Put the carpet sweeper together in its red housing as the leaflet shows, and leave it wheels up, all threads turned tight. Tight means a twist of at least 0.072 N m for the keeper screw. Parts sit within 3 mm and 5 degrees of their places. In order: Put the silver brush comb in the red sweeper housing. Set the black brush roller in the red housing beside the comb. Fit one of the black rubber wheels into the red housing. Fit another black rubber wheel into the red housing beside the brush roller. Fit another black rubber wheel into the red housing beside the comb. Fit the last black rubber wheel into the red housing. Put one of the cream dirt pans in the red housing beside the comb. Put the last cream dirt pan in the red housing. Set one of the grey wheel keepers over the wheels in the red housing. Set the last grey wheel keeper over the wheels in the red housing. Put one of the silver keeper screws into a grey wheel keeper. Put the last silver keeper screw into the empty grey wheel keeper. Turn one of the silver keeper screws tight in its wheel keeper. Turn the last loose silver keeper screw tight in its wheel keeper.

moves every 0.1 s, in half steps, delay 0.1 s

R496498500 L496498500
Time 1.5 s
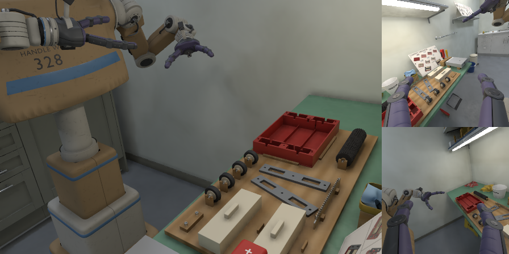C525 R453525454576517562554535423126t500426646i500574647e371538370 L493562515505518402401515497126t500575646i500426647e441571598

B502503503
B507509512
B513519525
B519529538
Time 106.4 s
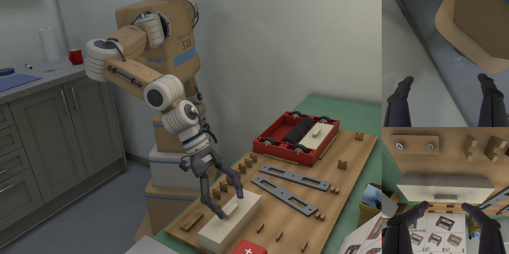C525 R512625405543584467562500579065t500459646i500541646e441542458 L499733676508600498411506454126t500575646i500426647e478609681

R500512504
hold
hold
Rt500506500i500494501
Rt500512500i500488501
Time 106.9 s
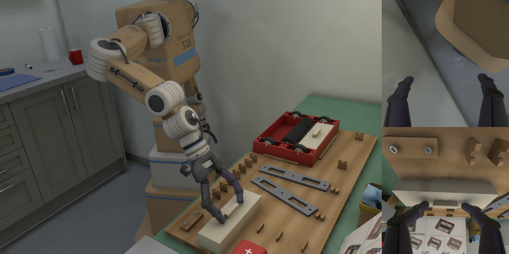C525 R512626406543584466562500579064t500459646i500540646e441542457 L499733676508600498411506454126t500575646i500426647e478609681

Rt500512500i500488500
Rt500504500i500496500
Rt500509498i500486497
R498498502t500518494i500473491
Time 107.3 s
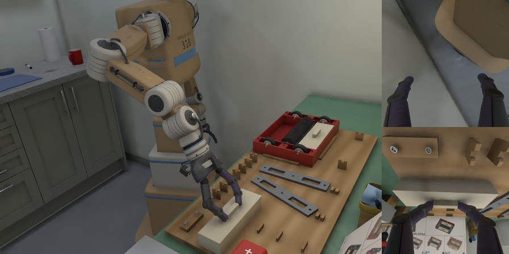C525 R512626406543584466562500579044t500470646i500530646e441542457 L499733676508600498411506454126t500575646i500426647e478609681

Rt500525491i500464486
hold
Rt500526491i500463485
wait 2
R500478502
R500456502
R502434506
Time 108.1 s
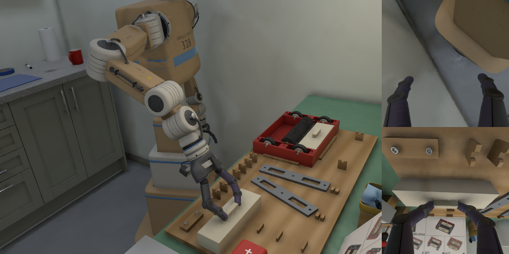C525 R512624406543584466562500579043t500470645i500530646e440542458 L499733676508600498411506454126t500575646i500426647e478609681

R506428514
R518436534
R530452558e498504504
R544472584e508504498
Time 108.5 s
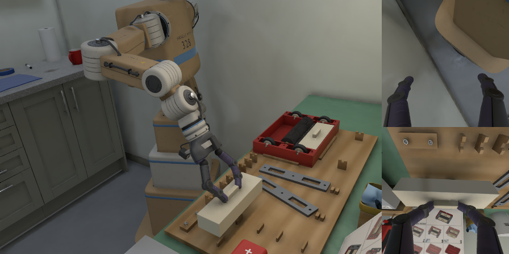C525 R515612410543584466562500579043t500470645i500530646e437542459 L499733676508600498411506454126t500575646i500426647e479609681

R553486602e520498494
R557496612
R559496612
R557498612
